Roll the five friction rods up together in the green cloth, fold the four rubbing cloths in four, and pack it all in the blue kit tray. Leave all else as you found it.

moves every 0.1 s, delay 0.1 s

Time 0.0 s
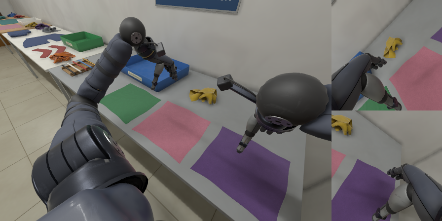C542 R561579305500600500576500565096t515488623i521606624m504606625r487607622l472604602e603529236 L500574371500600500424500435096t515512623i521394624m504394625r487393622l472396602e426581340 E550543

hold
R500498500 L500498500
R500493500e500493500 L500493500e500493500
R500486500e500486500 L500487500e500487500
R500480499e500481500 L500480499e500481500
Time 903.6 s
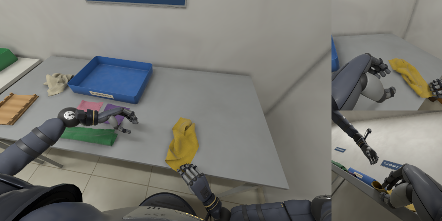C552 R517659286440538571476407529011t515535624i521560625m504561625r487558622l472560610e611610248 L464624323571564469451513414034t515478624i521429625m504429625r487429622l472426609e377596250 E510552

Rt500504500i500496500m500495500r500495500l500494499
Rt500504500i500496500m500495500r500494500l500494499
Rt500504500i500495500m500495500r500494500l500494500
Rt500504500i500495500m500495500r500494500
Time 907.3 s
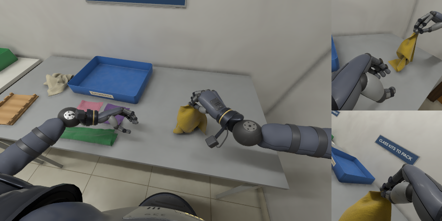C552 R527598338464574558462432563000t514540625i522548625m504551626r487547622l472549609e627560268 L464624323571564469451513414034t515478624i521429625m504429625r487429622l472426609e377596250 E510552

R504466517497501498500e498465507
R504465515497502498500e498464504
R503464514497502498500e497463503
R503464514497502499500e496463501
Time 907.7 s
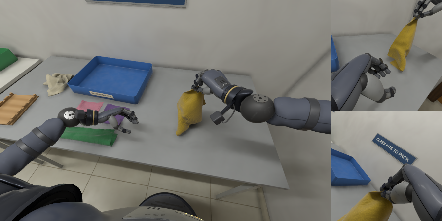C552 R529583345468577555461436567000t514540625i522548625m504551626r487547622l472549609e626544270 L464624323571564469451513414034t515478624i521429625m504429625r487429622l472426609e377596250 E510552

R503463513497502499500
R503463511497502498500
R503463510497501498500
R502464508497501498500e490461494
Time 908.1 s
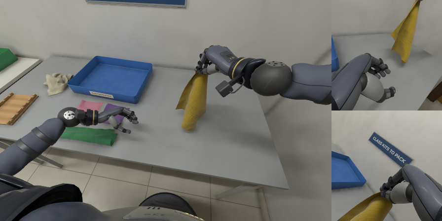C552 R530567350471580552461440570000t514540625i522548625m504551626r487547622l472549609e623529269 L464624323571564469451513414034t515478624i521429625m504429625r487429622l472426609e377596250 E510552

R502472506e491468494
R501482503499501499500e494480495
R501492501
R501497501
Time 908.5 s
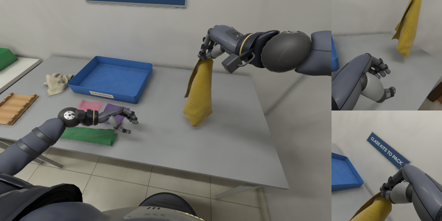C552 R531558352473582551461442572000t514540625i522548625m504551626r487547622l472549609e621519267 L464624323571564469451513414034t515478624i521429625m504429625r487429622l472426609e377596250 E510552

hold
hold
hold
hold
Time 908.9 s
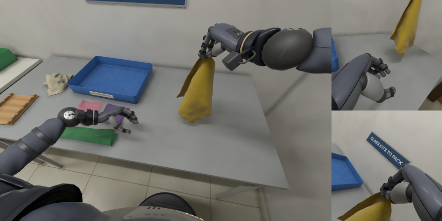C552 R531558352473582551461442572000t514540625i522548625m504551626r487547622l472549609e620519267 L464624323571564469451513414034t515478624i521429625m504429625r487429622l472426609e377596250 E510552

hold
hold
hold
hold
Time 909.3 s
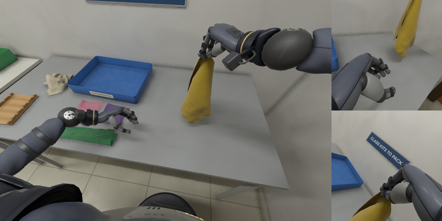C552 R531558352473582551461442572000t514540625i522548625m504551626r487547622l472549609e620519267 L464624323571564469451513414034t515478624i521429625m504429625r487429622l472426609e377596250 E510552

hold
hold
hold
hold
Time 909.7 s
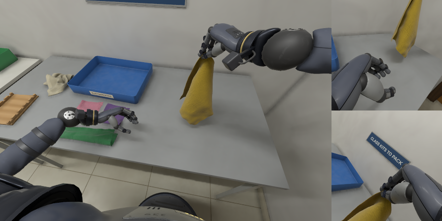C552 R531558352473582551461442572000t514540625i522548625m504551626r487547622l472549609e620519267 L464624323571564469451513414034t515478624i521429625m504429625r487429622l472426609e377596250 E510552

hold
hold
hold
hold
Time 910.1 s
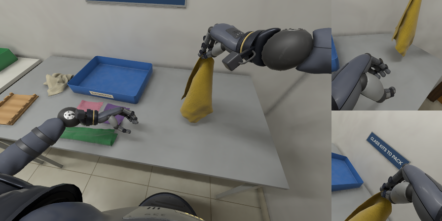C552 R531558352473582551461442572000t514540625i522548625m504551626r487547622l472549609e620519267 L464624323571564469451513414034t515478624i521429625m504429625r487429622l472426609e377596250 E510552

hold
hold
hold
hold
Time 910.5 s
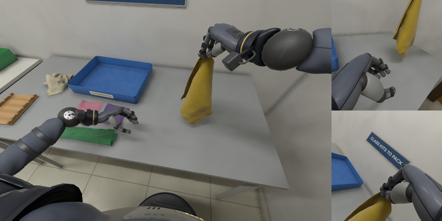C552 R531558352473582551461442572000t514540625i522548625m504551626r487547622l472549609e620519267 L464624323571564469451513414034t515478624i521429625m504429625r487429622l472426609e377596250 E510552

hold
hold
hold
hold
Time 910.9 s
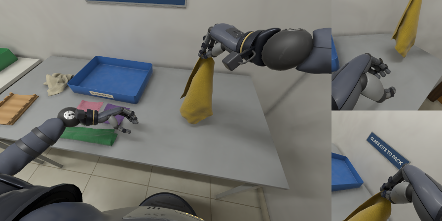C552 R531558352473582551461442572000t514540625i522548625m504551626r487547622l472549609e620519267 L464624323571564469451513414034t515478624i521429625m504429625r487429622l472426609e377596250 E510552

hold
hold
hold
hold
